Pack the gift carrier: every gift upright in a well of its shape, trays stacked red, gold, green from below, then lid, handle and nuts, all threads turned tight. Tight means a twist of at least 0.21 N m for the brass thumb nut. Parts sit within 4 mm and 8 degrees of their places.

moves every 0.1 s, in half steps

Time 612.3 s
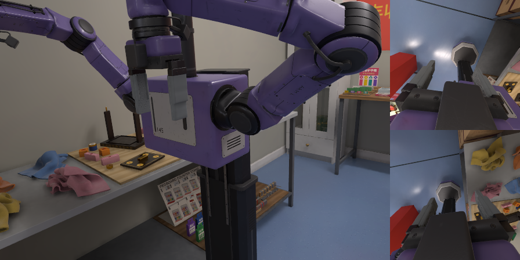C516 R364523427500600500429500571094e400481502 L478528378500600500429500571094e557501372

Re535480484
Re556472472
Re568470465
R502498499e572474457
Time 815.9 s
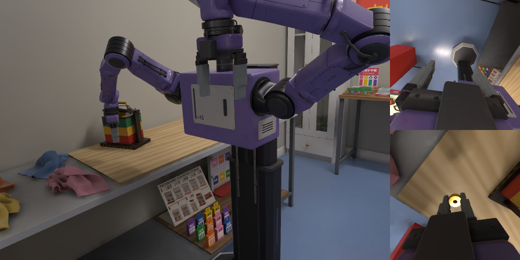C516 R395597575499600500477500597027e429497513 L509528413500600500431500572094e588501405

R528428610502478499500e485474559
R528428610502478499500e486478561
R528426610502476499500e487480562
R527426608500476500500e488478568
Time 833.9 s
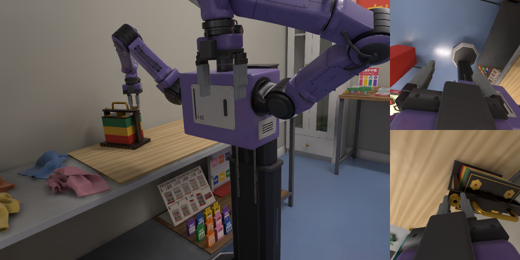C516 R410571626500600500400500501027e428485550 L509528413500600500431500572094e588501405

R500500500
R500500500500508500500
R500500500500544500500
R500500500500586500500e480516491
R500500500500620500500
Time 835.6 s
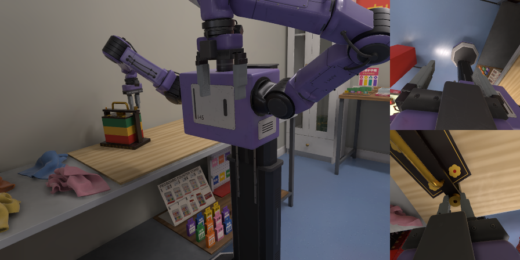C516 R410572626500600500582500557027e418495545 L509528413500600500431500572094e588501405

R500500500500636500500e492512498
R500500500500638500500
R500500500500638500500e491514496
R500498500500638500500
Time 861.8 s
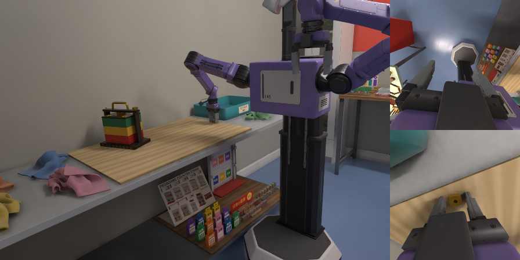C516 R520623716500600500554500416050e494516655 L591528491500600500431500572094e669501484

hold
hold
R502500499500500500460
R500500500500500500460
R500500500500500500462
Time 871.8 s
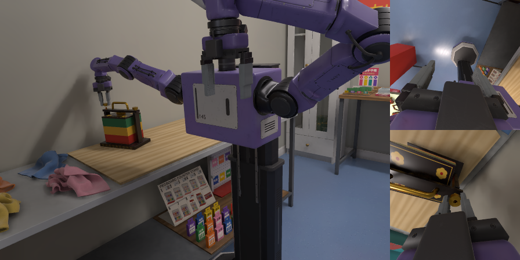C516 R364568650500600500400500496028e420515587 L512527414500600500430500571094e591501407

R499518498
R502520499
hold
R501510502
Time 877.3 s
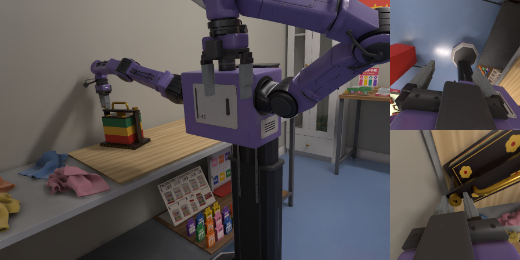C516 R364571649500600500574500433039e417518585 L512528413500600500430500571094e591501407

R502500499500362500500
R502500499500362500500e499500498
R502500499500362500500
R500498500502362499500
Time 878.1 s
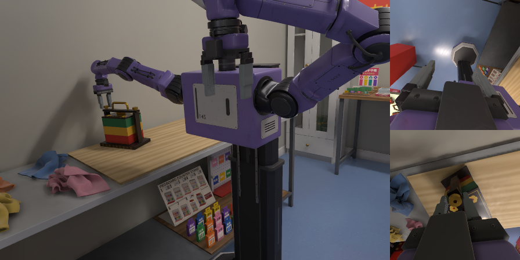C516 R364571649499600500566501575039e418517585 L512528413500600500430500571094e591501407

R500500500502362499500
R500500500500362500500
R500498500500364500500
R502500499500364500500e500498500
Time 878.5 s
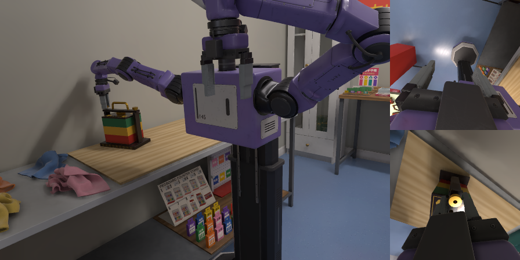C516 R364571649500600500494500600039e418516586 L512528413500600500430500571094e591501407

R500500500500362500500
R500500500502362499500
R500500500500362500500
R500500500500362500500
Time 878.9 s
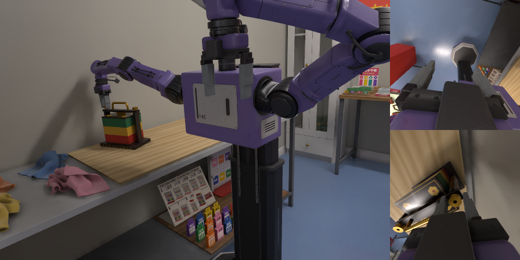C516 R364572649500600500425500566039e419516586 L512528413500600500430500571094e591501407

R502498499500362500500e501498497
R500498500501362502500
R500498500501364502500
R500500500500364500500
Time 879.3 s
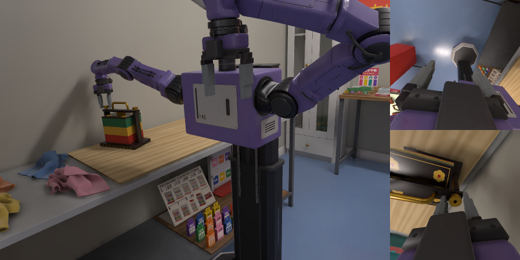C516 R364571649500600500400500494039e419516586 L512528413500600500430500571094e591501407

R500500500502362499500
R500500500500386500500
R500498500500428500500e500500496
R500498500500468500500
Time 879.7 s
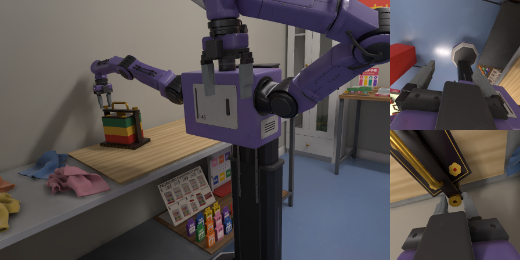C516 R364571649500600500425500434039e420515587 L512528414500600500430500571094e591501407

hold
hold
hold
R502500499500500500461
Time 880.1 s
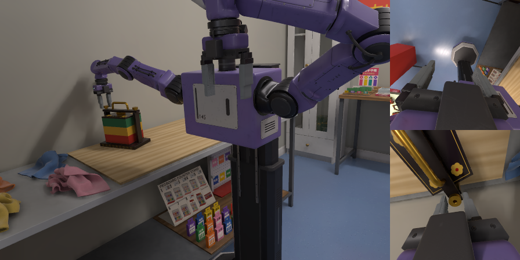C516 R364571649500600500428500431039e419516586 L512528413500600500430500571094e591501407

hold
hold
hold
R500500500500524500500
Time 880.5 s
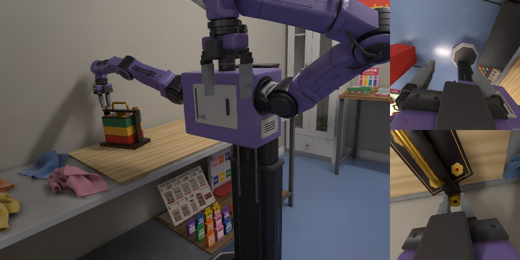C516 R364571649500600500428500431027e419515586 L512528414500600500430500571094e591501407

R500500500500566500500
R500500500500604500500
R500500500500628500500
R500500500500634500500
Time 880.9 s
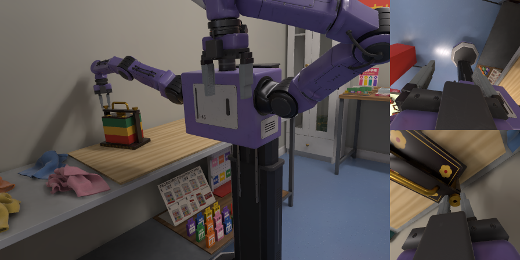C516 R364571649500600500402500480027e419516586 L512528413500600500430500571094e591501407

R500500500500638500500
R499500498500638500500e495506491
R499500498500638500500
R499500498500638500500
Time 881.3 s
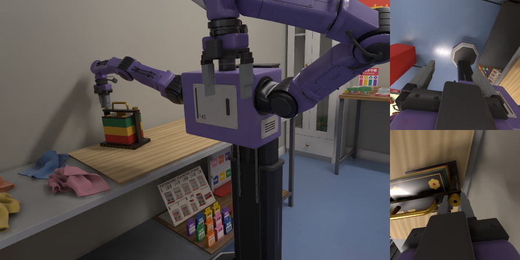C516 R364571649500600500416500555027e419516586 L512527414500600500430500571094e591501407

R500500500501638502500
R500498500501638502500
R500498500500638500500
R500498500500638500500
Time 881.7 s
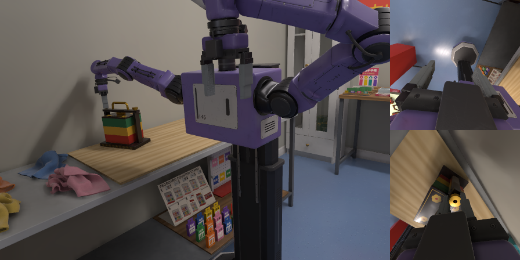C516 R364571649500600500480500598027e418516585 L512528414500600500430500571094e591501407

R500498500500638500500e496506493
R500498500501638502500
R499498498500638500500
R499498498500638500500
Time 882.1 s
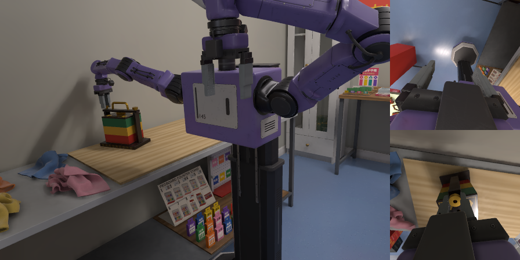C516 R364571649500600500555500583027e418517585 L512528414500600500430500571094e591501406

R499498498500638500500
R500498500500638500500
R500498500500638500500e500506496
R500498500500638500500
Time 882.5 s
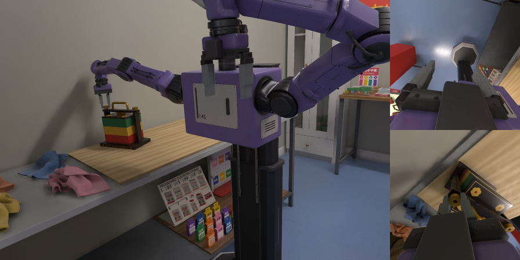C516 R364571649500600500598500520027e418517585 L512528414500600500430500571094e591501406

R500498500500638500500
R500498500500638500500
R500498500500638500500
R500498500500638500500
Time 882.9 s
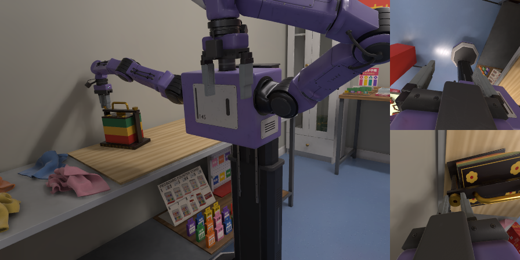C516 R364571649500600500583500445027e418518585 L512528413500600500430500571094e591501407

R500498500500638500500e499504494
R500498500500638500500
R500498500500638500500
R500498500500614500500
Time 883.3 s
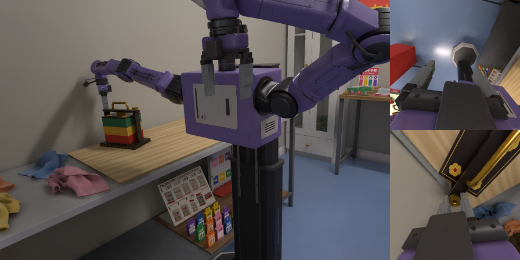C516 R364572649500600500520500402027e417518585 L512528413500600500430500571094e591501407

R500498500500574500500
hold
hold
hold
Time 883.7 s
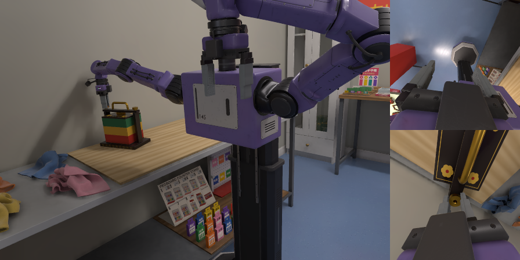C516 R364572649500600500497500400027e417518585 L512528413500600500430500571094e591501407

hold
R500498500500498500512
hold
R502498499
R502500499500500500500
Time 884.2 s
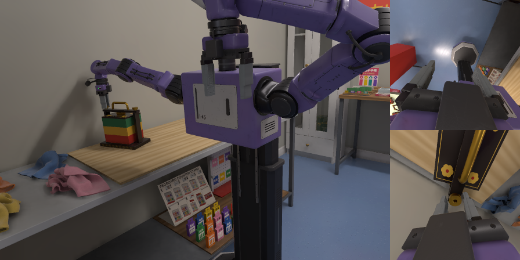C516 R364571649500600500498500400039e417518585 L512528413500600500430500571094e591501407

R502500499500494500500
R500500500500456500500
R500500500500414500500
R500500500500380500500e501500497
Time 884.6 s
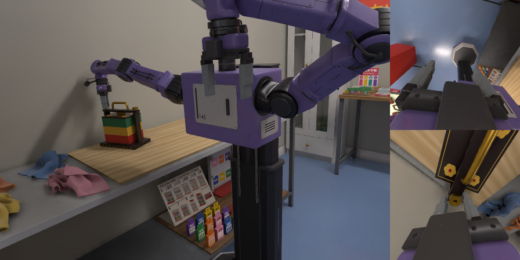C516 R364571649500600500517500401039e417518585 L512528413500600500430500571094e591501407

R500500500500368500500
R500498500500364500500
R499498498500362500500
R502500499500362500500e498500497
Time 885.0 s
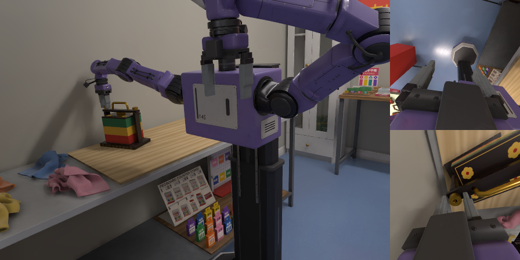C516 R364571649500600500580500440039e418517585 L512528413500600500430500571094e591501407

R502500499500362500500
R502500499500362500500
R500500500500362500500
R500500500500362500500
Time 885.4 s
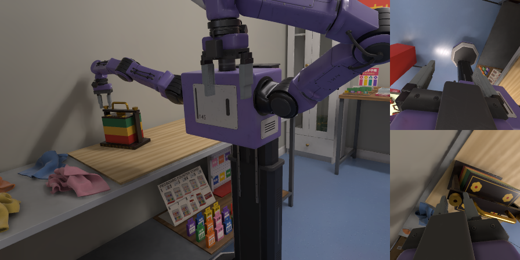C516 R364571649500600500599500515039e418517585 L512528413500600500430500571094e591501407

R500498500500362500500
R500498500500362500500e501502497
R500500500500364500500
R501500502502364499500
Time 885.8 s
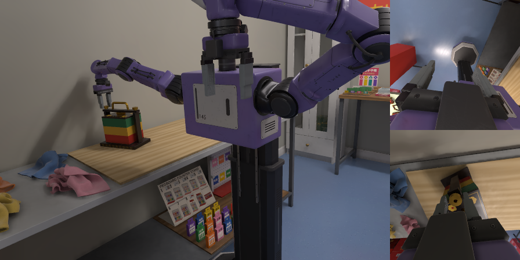C516 R364571649500600500560501580039e418517585 L512528413500600500430500571094e591501407

R500500500502362499500
R500500500500362500500
R502500499500362500500
R502500499500362500500e499498498
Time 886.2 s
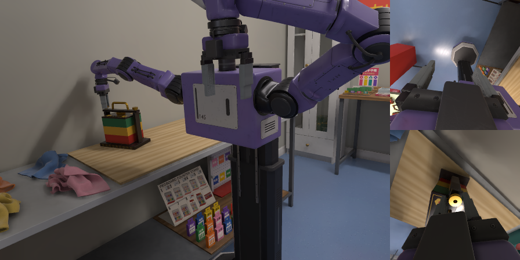C516 R364571649500600500485500599039e418517586 L512528413500600500430500571094e591501407

R500500500500362500500
R500498500500362500500
R500500500500362500500
R500500500501364502500
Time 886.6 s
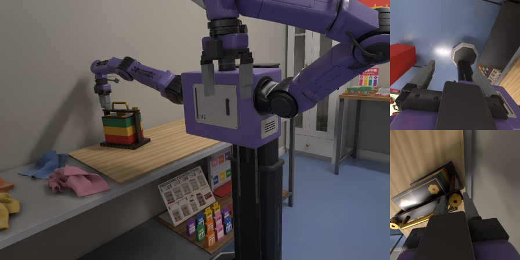C516 R364571649500600500420500559039e419516586 L512528413500600500430500571094e591501407

R500500500501364502500e500496496
R500498500500362500500
R500498500502362499500
R500500500502362499500
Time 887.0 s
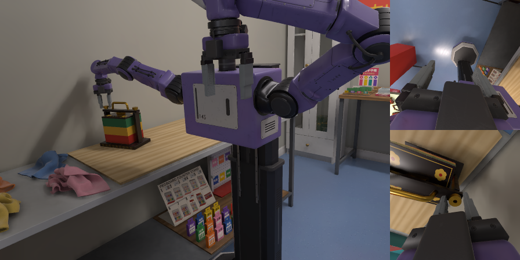C516 R364571649500600500401500485039e419516586 L512528413500600500430500571094e591501407

R500500500500370500500
R500500500500406500500
R500500500500448500500
hold
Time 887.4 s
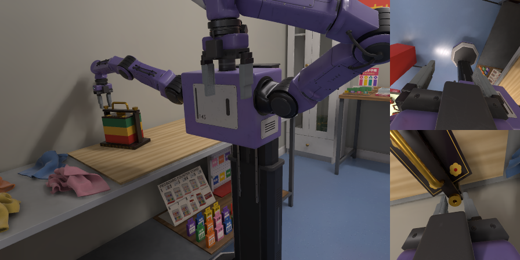C516 R364571649500600500426500432039e420515587 L512528413500600500430500571094e591501407

hold
hold
R502500499500500500461
hold
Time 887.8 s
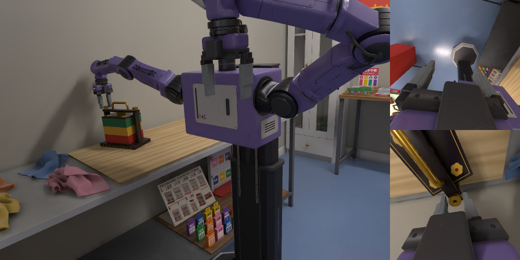C516 R364571649500600500428500431034e420515587 L512528413500600500430500571094e591501407

hold
hold
R500500500500508500500
R500500500500544500500
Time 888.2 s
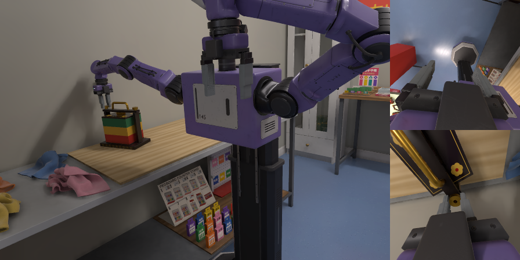C516 R364571649500600500426500433027e420515586 L512528413500600500430500571094e591501407

R500500500498586501500e496508493
R500500500500620500500
R500500500500632500500
R500500500501636502500
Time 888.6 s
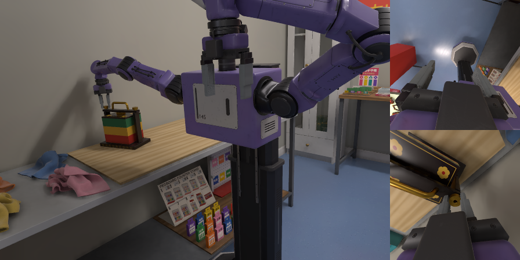C516 R364572649500600500400500490027e419516586 L512528413500600500430500571094e591501407

R500500500501638502500
R500500500500638500500
R500500500500638500500
R500500500501638502500e495504496
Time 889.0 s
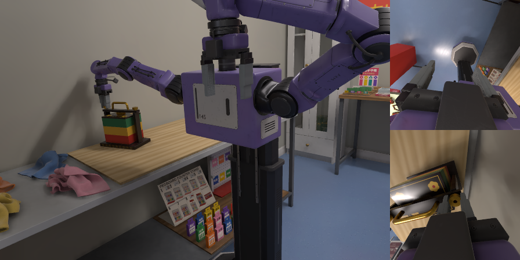C516 R364572649500600500423500564027e419516586 L512528413500600500430500571094e591501407

R500500500501638502500
R500500500501638502500
R500500500500638500500
R500500500500638500500
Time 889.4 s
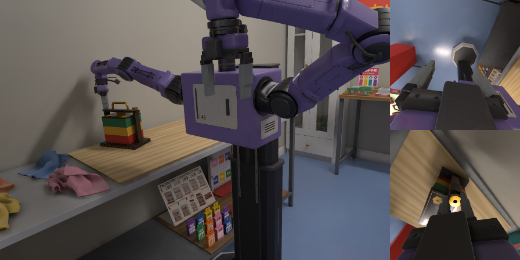C516 R364572649500600500490500600027e418517585 L512528414500600500430500571094e591501407

R500500500500638500500e496504493
R500500500500638500500
R500500500500638500500
R500500500500638500500
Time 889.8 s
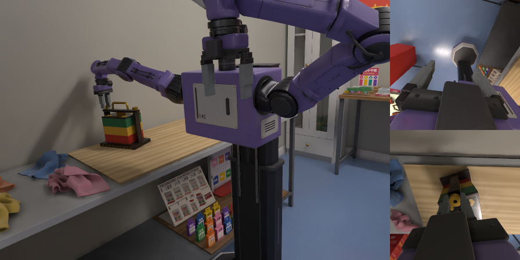C516 R364572649500600500564500577027e418517585 L512528413500600500430500571094e591501406

R500498500500636500500
R500498500500636500500
R500498500500638500500e498506492
R500498500500638500500
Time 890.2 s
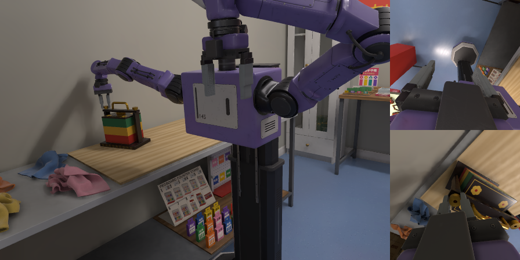C516 R364572649500600500600500510027e418517585 L512528414500600500430500571094e591501406

R500498500500638500500
R499498498500638500500
R499498498500638500500
R499498498500638500500
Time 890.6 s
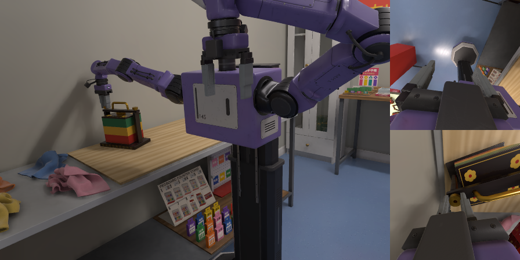C516 R364572649500600500577500436027e417518585 L512527414500600500430500571094e591501407

R499498498500638500500
R500498500500638500500e500504496
R500498500500630500500
R500498500500594500500
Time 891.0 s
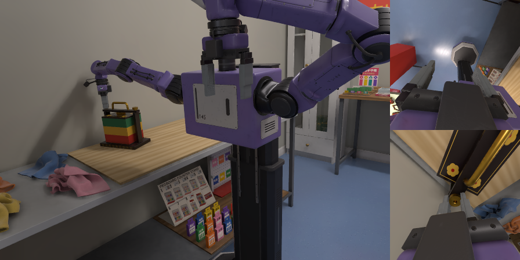C516 R364572649500600500512500401027e417518584 L512528414500600500430500571094e591501407

hold
hold
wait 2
R499498498500500500500
hold
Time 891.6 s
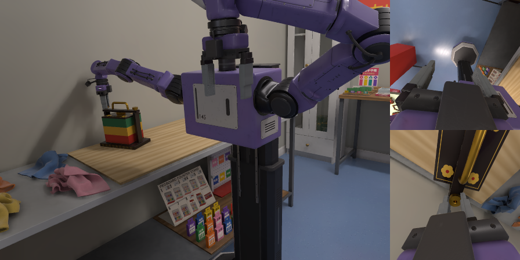C516 R364572649500600500498500400027e417518584 L512528413500600500430500571094e591501407

R500498500500500500512
hold
hold
hold
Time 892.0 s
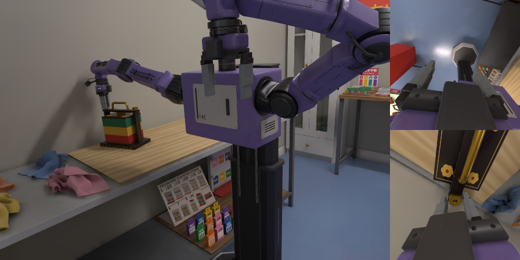C516 R364571649500600500498500400039e417518585 L512528413500600500430500571094e591501407

R502500499500476500500
R502500499500434500500
R500500500500396500500
R500500500500372500500e501502497
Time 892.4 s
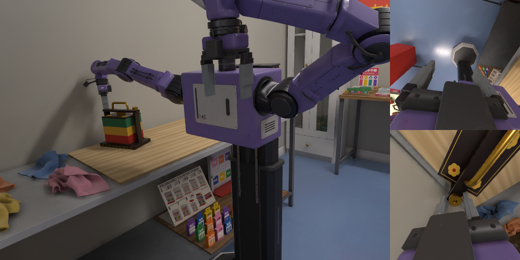C516 R364572649500600500534500406039e417518584 L512528413500600500430500571094e591501407

R500500500500364500500
R500500500500362500500
R500498500500362500500
R500498500500362500500
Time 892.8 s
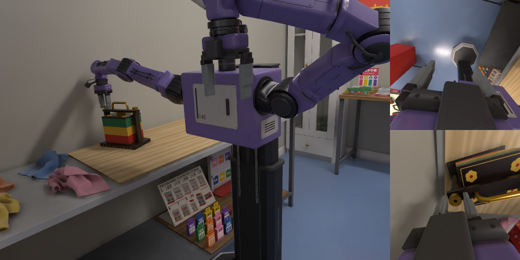C516 R364572649500600500591500458039e417518585 L512528413500600500430500571094e591501407

R502500499500362500500e499500498
R502500499500362500500
R502500499500364500500
R500500500500364500500
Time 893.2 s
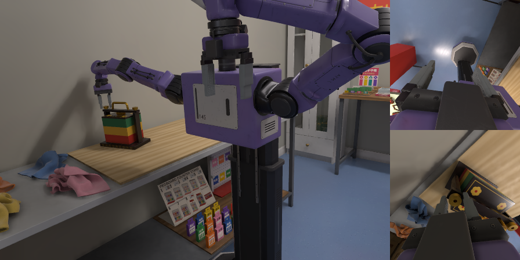C516 R364572649500600500594500534039e418517585 L512528413500600500430500571094e591501407

R500500500502362499500
R500500500502362499500
R500498500500362500500e501502497
R500498500500362500500
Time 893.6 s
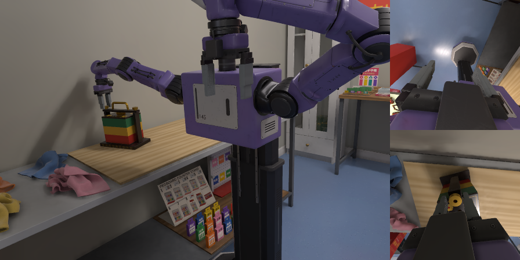C516 R364571649500600500543500590039e418517585 L512528413500600500430500571094e591501407

R500500500500362500500
R500500500500362500500
R500500500500364500500
R500498500500362500500
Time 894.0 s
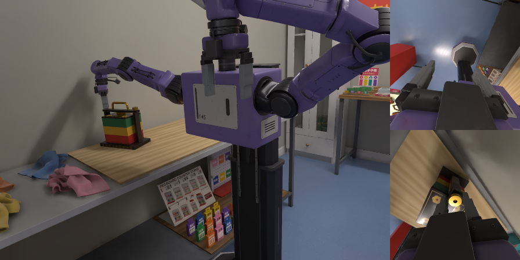C516 R364572649500600500466500594039e418517586 L512528413500600500430500571094e591501407

R500500500500362500500e500500496
R502500499502362499500
R500500500503364501500
R499500498500364500500
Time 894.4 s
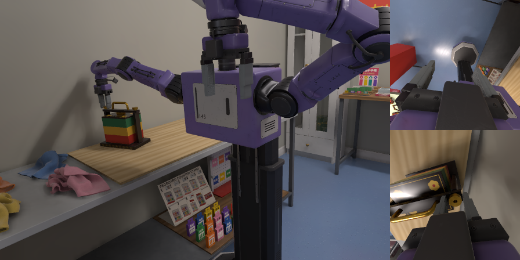C516 R364572649500600500410500543039e418516585 L512528413500600500430500571094e591501406

R500498500500362500500
R501500502500362500500
R501500502500362500500
R500500500500362500500e502502499
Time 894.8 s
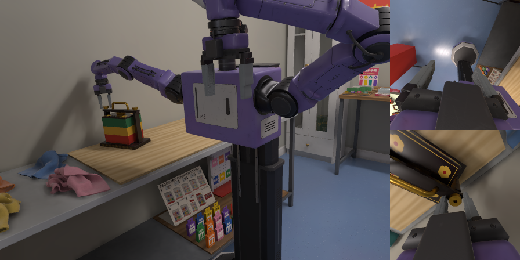C516 R364572649500600500406500466039e419515586 L512528414500600500430500571094e591501406

R499500498500386500500
R500500500500428500500
hold
R502502499500490500500
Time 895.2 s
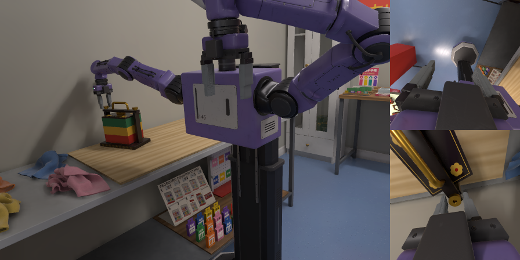C516 R364572649500600500427500431039e419516586 L512528413500600500430500571094e591501407

hold
hold
R500498500501500502461
hold
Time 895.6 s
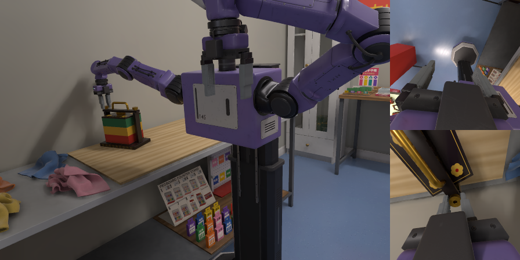C516 R364572649500600500428500431027e419516586 L512528413500600500430500571094e591501407

hold
hold
R500498500500524500500
R500498500500566500500
R500498500500606500500
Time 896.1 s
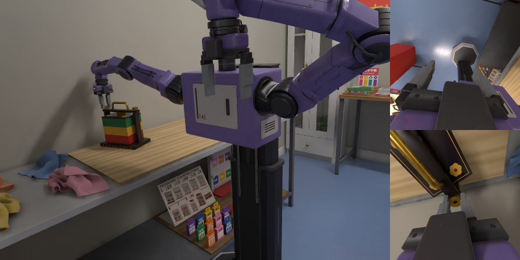C516 R364572649500600500420500440027e419515586 L512528413500600500430500571094e591501407

R500498500500628500500
R500498500500636500500
R500498500500638500500
R500498500500638500500e495508496
